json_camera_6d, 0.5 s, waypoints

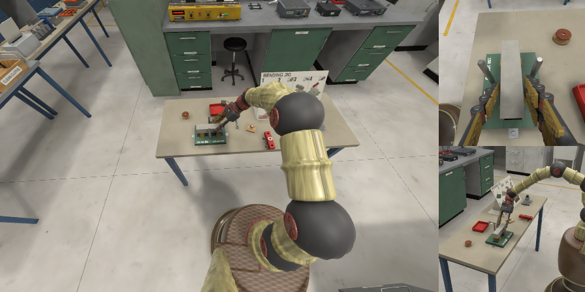R -24 -121 893, -64 43 64, -7 -86 51, 48. Base. Camera 1557, 0 -51 -86
{"arm": {"position": [-0.024, -0.121, 0.893], "rotation": [-0.767, -0.280, -0.578, -0.070, -0.858, 0.508], "gripper": 0.048}, "base": [0.000, 0.000, 0.000]}

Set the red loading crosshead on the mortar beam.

{"arm": {"position": [-0.001, -0.154, 0.838], "rotation": [-0.762, -0.296, -0.576, -0.052, -0.858, 0.511], "gripper": 0.048}, "base": [0.000, 0.000, 0.000]}
